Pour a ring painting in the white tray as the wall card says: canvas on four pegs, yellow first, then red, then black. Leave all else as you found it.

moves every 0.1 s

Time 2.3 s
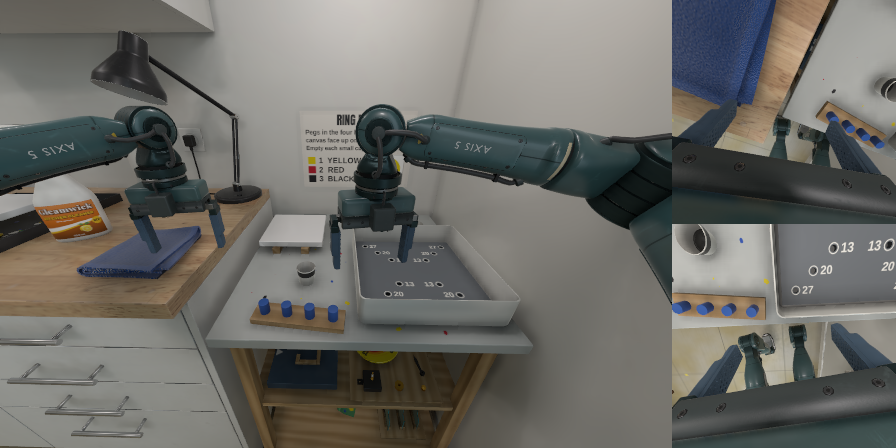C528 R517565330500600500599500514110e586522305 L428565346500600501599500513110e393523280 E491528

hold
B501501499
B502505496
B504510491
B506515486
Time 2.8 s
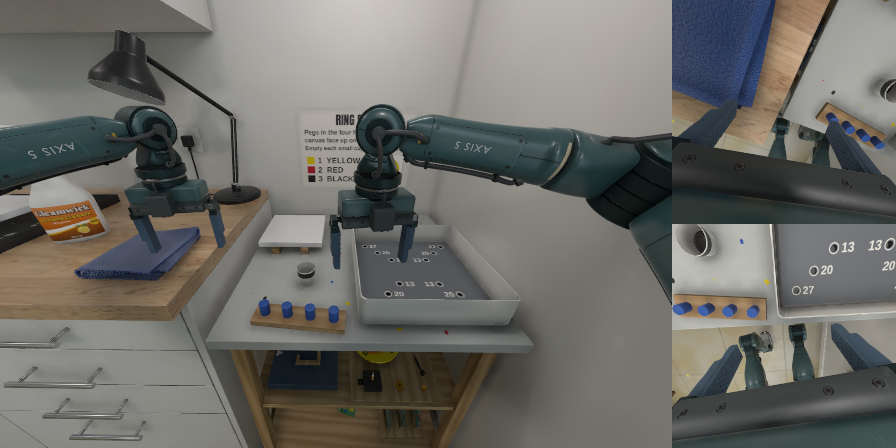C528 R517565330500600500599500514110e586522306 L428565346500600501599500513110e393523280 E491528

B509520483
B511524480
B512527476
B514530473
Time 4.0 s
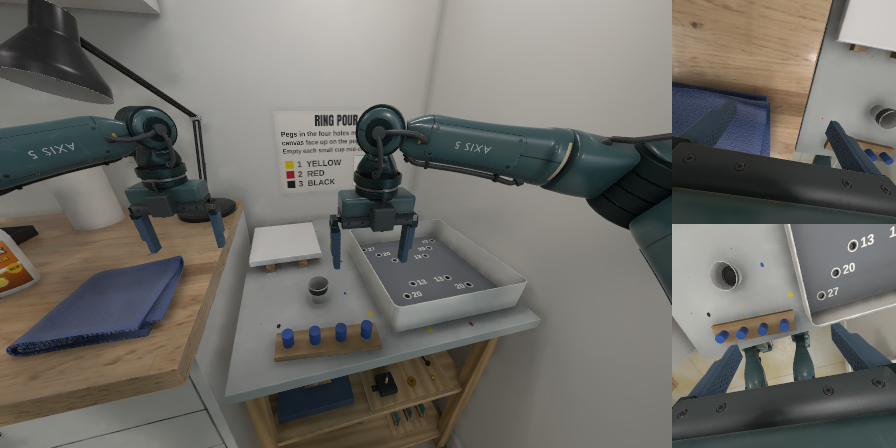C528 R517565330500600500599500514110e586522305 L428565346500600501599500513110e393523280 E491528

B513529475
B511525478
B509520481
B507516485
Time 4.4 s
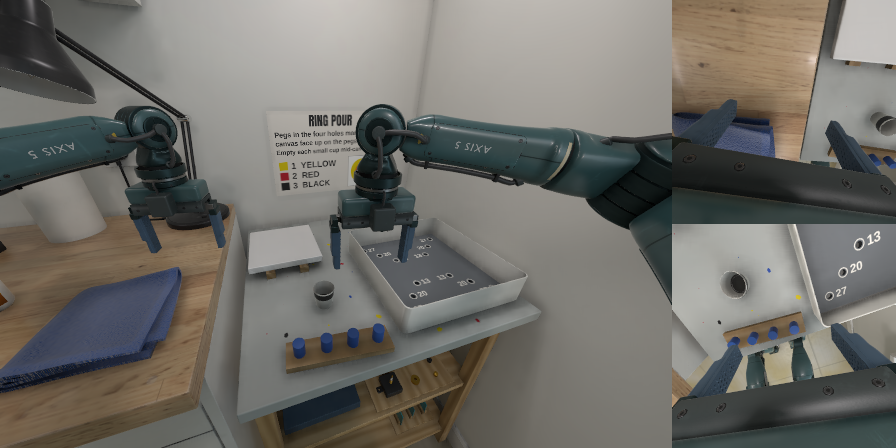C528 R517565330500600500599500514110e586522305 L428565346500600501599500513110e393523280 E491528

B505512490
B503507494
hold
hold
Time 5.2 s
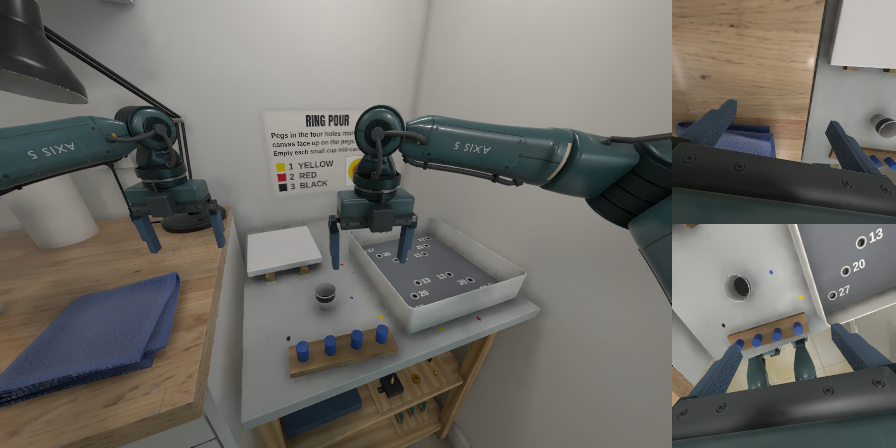C528 R515566329500600501599500512107e585522306 L428565346500600501599500513110e393523280 E491528

R474515484507508501460
R469518482509510501460
R467519481510510500460
R467520480509510500460
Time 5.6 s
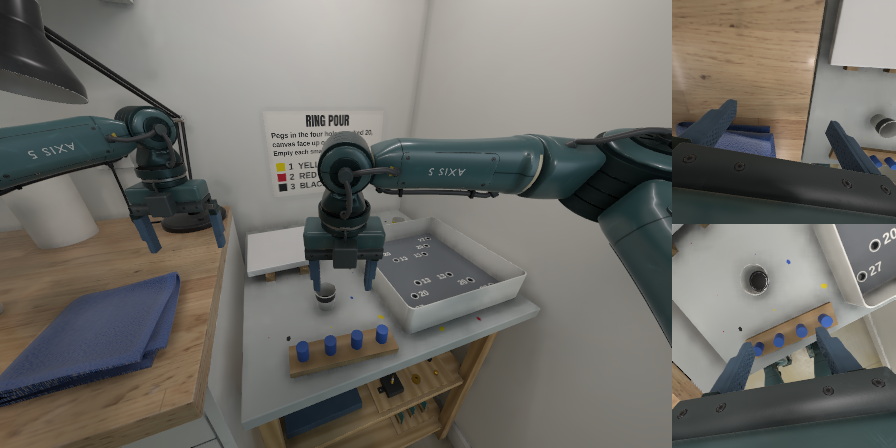C528 R503574322501599514600499498071e576520309 L428565346500600501599500513110e393523280 E491528

R467519479509511500467e463492505
R468519480509511500500e459490502
R473516483508509500500
R480512487506506500500
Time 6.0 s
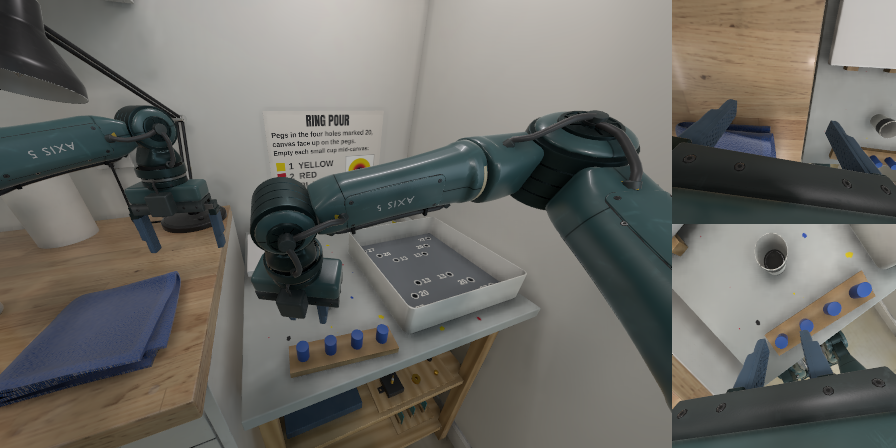C528 R489581315505596527598499482038e559517310 L428565346500600501599500513110e393523280 E491528

R489507493503503500500
R497502498
hold
hold
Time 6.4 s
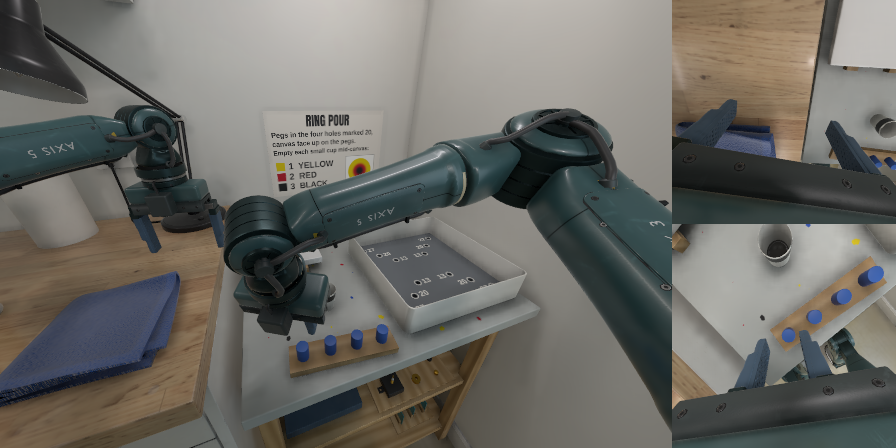C528 R486583313506595529598500480038e554517310 L428565346500600501599500513110e393523280 E491528

R501512500
R503524500500500500494
R503533500
R501535500
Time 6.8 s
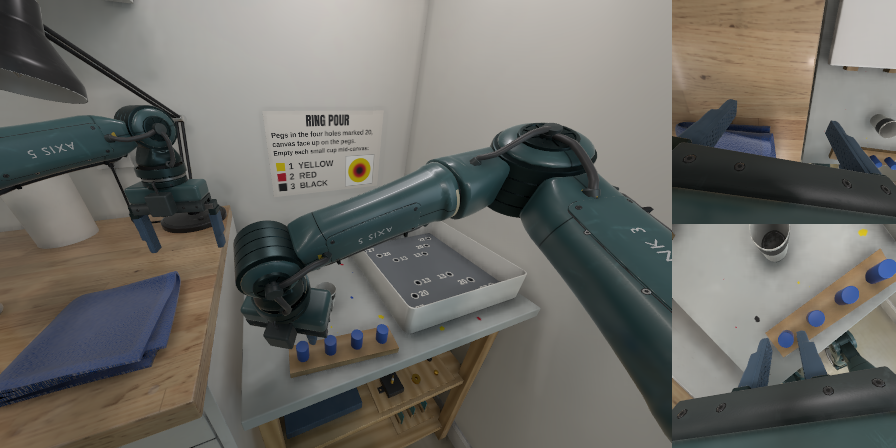C528 R487592313506595529598500480032e554521312 L428565346500600501599500513110e393523280 E491528

R500527500
R500515500500500501478
R500507500
hold
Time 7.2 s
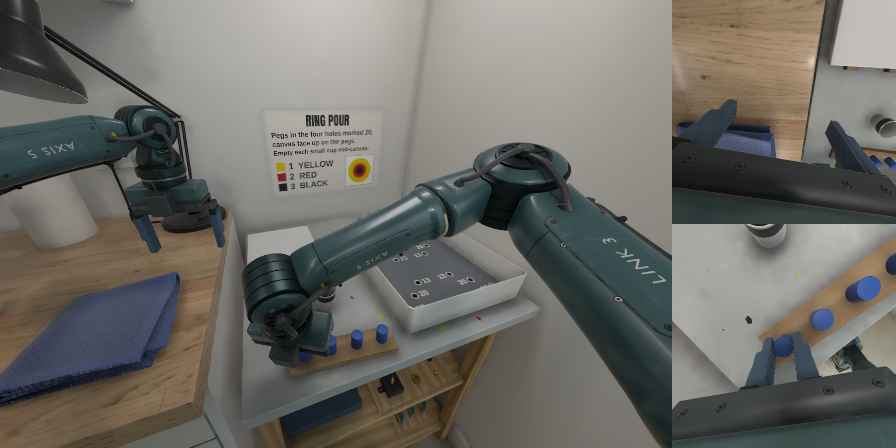C528 R487600313506595529598500480021e553525314 L428565346500600501599500513110e393523280 E491528

hold
R500497500
R500490500
R500475501
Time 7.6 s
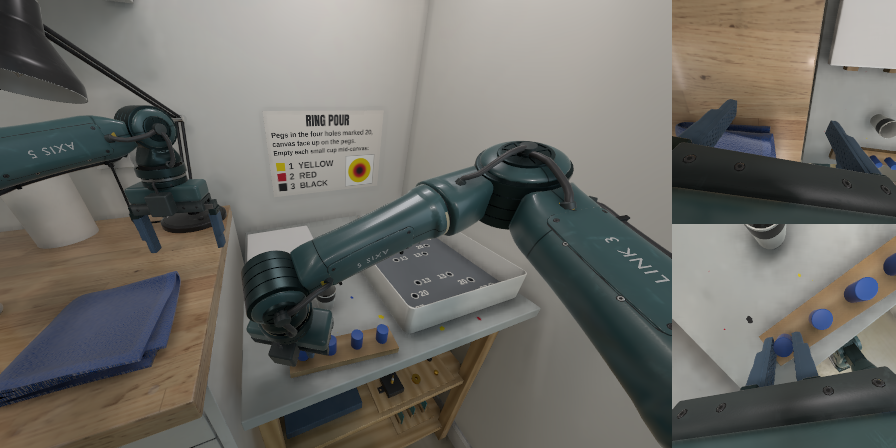C528 R487598313506595529598500480021e553524313 L428565346500600501599500513110e393523280 E491528

R501463502
R507457507
R514459514500501499500e522480491
R525474526
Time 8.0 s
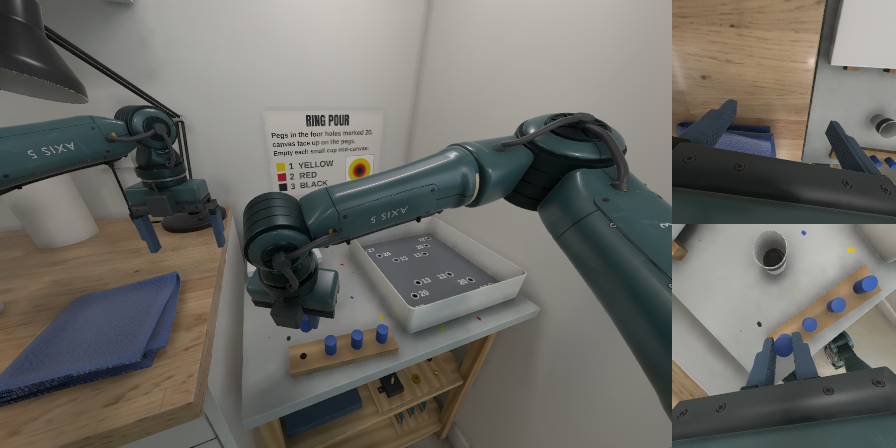C528 R490581316506595529598500479021e560516310 L428565346500600501599500513110e393523280 E491528

R533489535
R538499539
R538501539
R537500538
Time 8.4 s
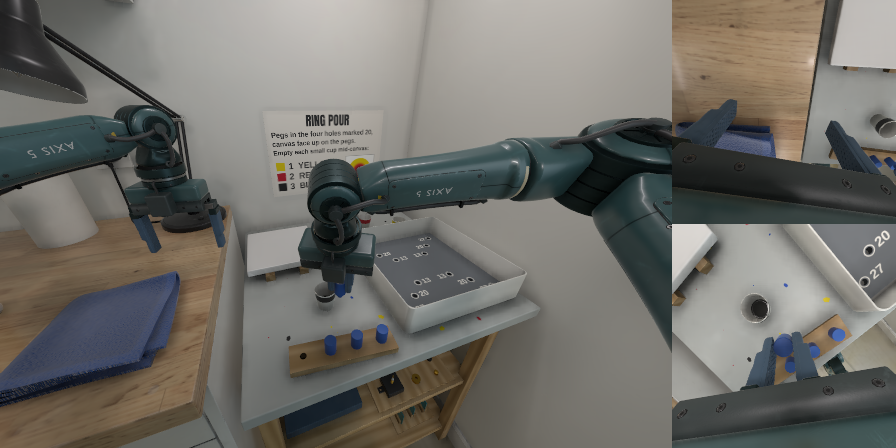C528 R506578331506596529598500479021e576519308 L428565346500600501599500513110e393523280 E491528

R538500539
R539500539e527507492
R538500539501501499500
R537500538
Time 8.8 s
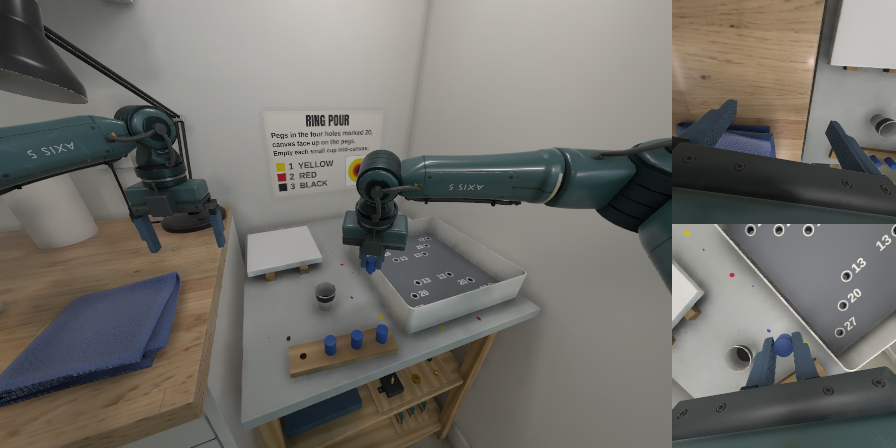C528 R523578348506595529598500479021e588523305 L428565346500600501599500513110e393523280 E491528

R537501538
R537500538
R537500538
R537500538
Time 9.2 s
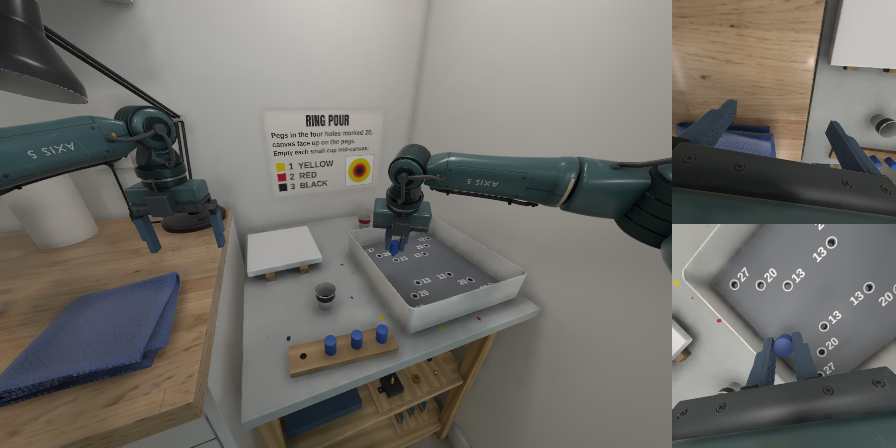C528 R539579364507595529598500478021e595527302 L428565346500600501599500513110e393523280 E491528

R538500538
R538500538500501500500
R537500538
R536500538e492502505
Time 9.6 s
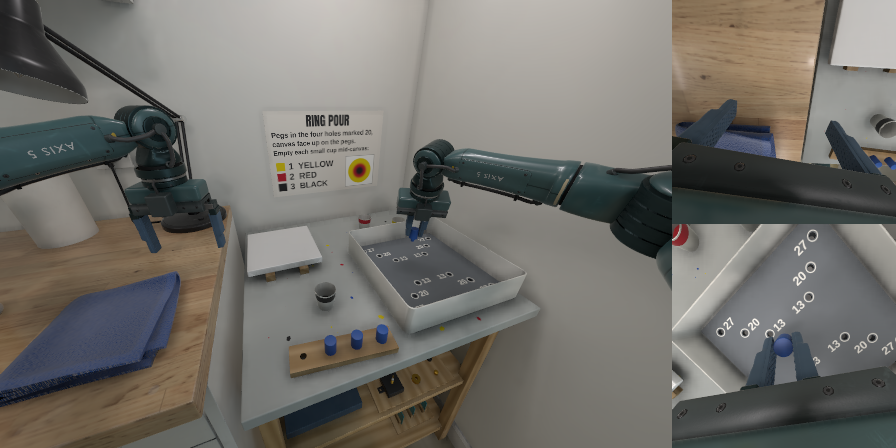C528 R557579380506596528597500478021e595531303 L428565346500600501599500513110e393523280 E491528

R536500538501500499500
R537501538
R534507536
R524520526
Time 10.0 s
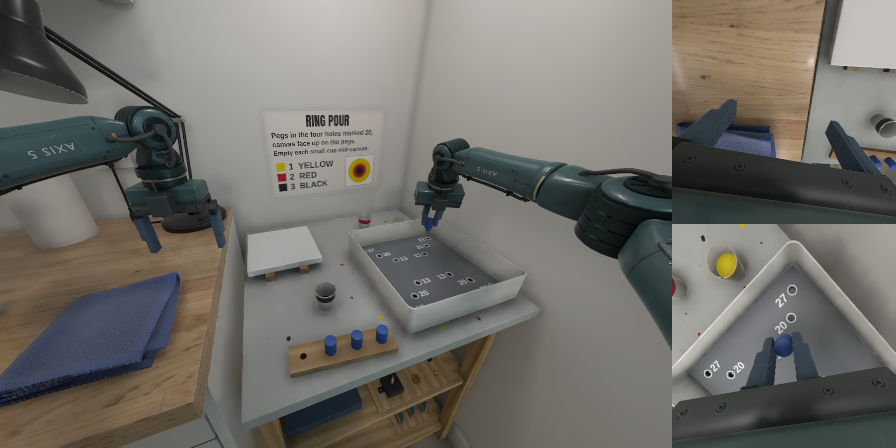C528 R571579394507596529597500477021e588534308 L428565346500600501599500513110e393523280 E491528

R513532515
R505533507
R501528502
R499516500
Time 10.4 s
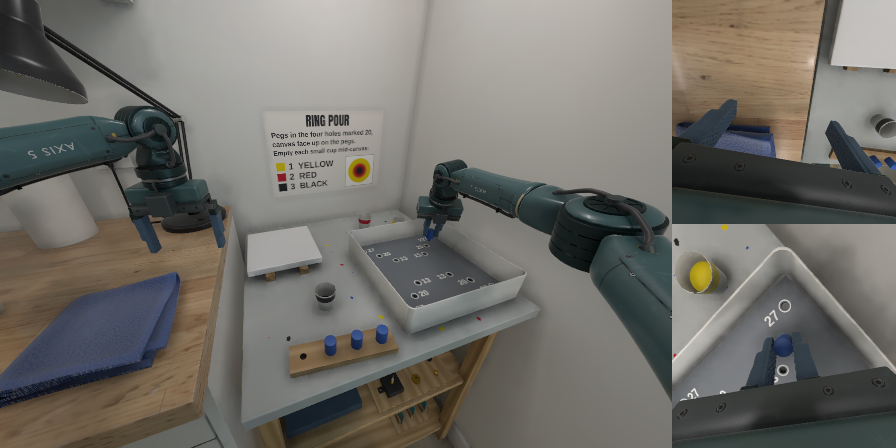C528 R577593400507595529597500478021e586541310 L428565346500600501599500513110e393523280 E491528

hold
hold
hold
hold
R499501499
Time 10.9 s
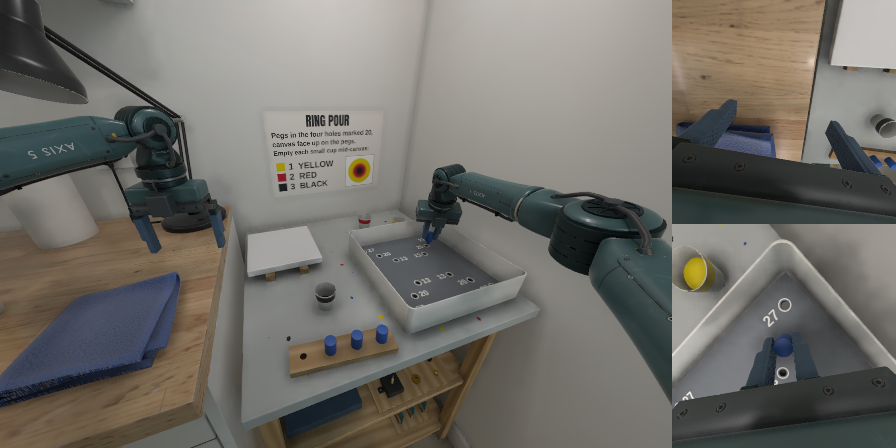C528 R577594400507595529597500477021e586541310 L428565346500600501599500513110e393523280 E491528

R498502499
R498504500
R498505500
R499505500
